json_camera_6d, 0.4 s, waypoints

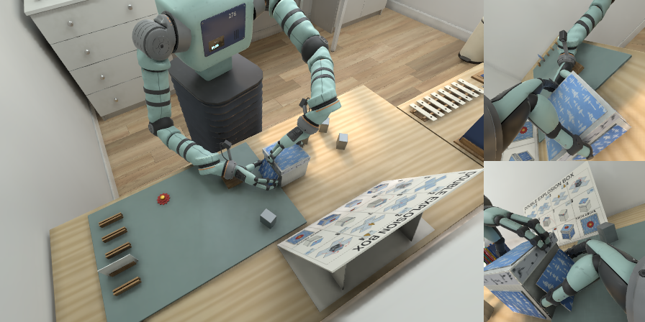R 91 37 833, 89 -17 42, 41 70 -59, 81, tips 12 -10 103, 18 88 105, 4 86 105. L 144 -21 808, 5 59 80, 87 -42 25, 81, tips 14 22 96, 18 -102 97, 4 -101 99. Base. Camera 740, -7 -59 -80
{"right": {"position": [0.091, 0.037, 0.833], "rotation": [0.194, -0.696, -0.691, 0.414, 0.697, -0.586], "gripper": 0.081, "thumb": [0.012, -0.010, 0.103], "index": [0.018, 0.088, 0.105], "middle": [0.004, 0.086, 0.105]}, "left": {"position": [0.144, -0.021, 0.808], "rotation": [-0.486, -0.686, 0.541, 0.872, -0.420, 0.251], "gripper": 0.081, "thumb": [0.014, 0.022, 0.096], "index": [0.018, -0.102, 0.097], "middle": [0.004, -0.101, 0.099]}, "base": [0.000, 0.000, 0.000]}

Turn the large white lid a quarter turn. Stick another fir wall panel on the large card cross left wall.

{"right": {"position": [0.091, 0.039, 0.835], "rotation": [0.194, -0.696, -0.692, 0.414, 0.697, -0.585], "gripper": 0.081, "thumb": [0.012, -0.013, 0.102], "index": [0.018, 0.090, 0.103], "middle": [0.004, 0.088, 0.105]}, "left": {"position": [0.145, -0.020, 0.809], "rotation": [-0.486, -0.687, 0.541, 0.872, -0.423, 0.246], "gripper": 0.081, "thumb": [0.014, 0.019, 0.098], "index": [0.018, -0.098, 0.098], "middle": [0.004, -0.099, 0.099]}, "base": [0.000, 0.000, 0.000]}
